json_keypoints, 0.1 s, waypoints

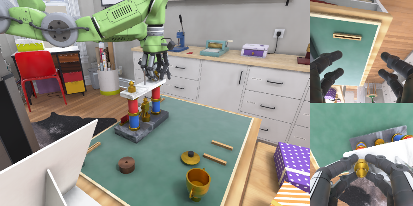R 632 -53 204, 0 0 -100, -74 -68 0, 10, tips 19 -12 147, 18 14 146, -18 14 146, -18 -13 147. L 670 151 113, 38 -20 -90, 48 88 0, 68, tips 18 42 146, 18 -42 146, -18 -42 147, -18 42 146. Base. Camera 621 -734 424, 1 90 -45, 100 -2 -1
{"right": {"points": [632.6, -52.8, 324.1, 643.5, -43.0, 204.1, 621.3, -63.4, 204.1], "thumb": [18.8, -12.2, 146.7], "index": [18.4, 14.0, 146.3], "middle": [-18.4, 14.0, 146.3], "ring": [-18.4, -13.1, 146.7]}, "left": {"points": [623.7, 176.1, 221.1, 690.5, 190.0, 113.0, 648.6, 112.9, 112.8], "thumb": [18.0, 41.8, 146.3], "index": [18.4, -41.9, 146.2], "middle": [-18.4, -41.9, 146.6], "ring": [-18.4, 41.7, 146.5]}, "base": [0.0, 0.0, 0.000]}

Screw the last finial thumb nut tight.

{"right": {"points": [632.5, -53.0, 323.6, 642.0, -48.0, 203.5, 622.3, -58.9, 203.6], "thumb": [18.8, -7.2, 146.7], "index": [18.4, 10.0, 146.3], "middle": [-18.4, 10.0, 146.3], "ring": [-18.4, -8.1, 146.7]}, "left": {"points": [624.0, 176.1, 220.9, 690.8, 190.1, 112.9, 648.9, 113.0, 112.6], "thumb": [18.0, 42.0, 146.3], "index": [18.4, -42.4, 146.2], "ring": [-18.4, 42.1, 146.5]}}
